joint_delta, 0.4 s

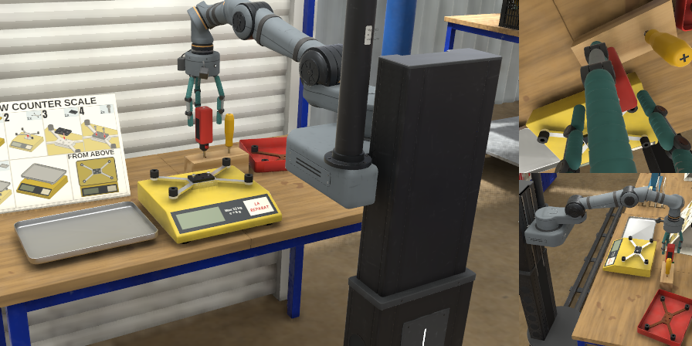R joints -13 4 69 35 -27 90 -39, 722 115 194, 0 0 -100, 36 -93 0, 85. Torso joints 868. Base. Camera -967 877 768, 81 -46 -37, -48 -87 3

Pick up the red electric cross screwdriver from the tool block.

R492511561519539399537500 B500500500
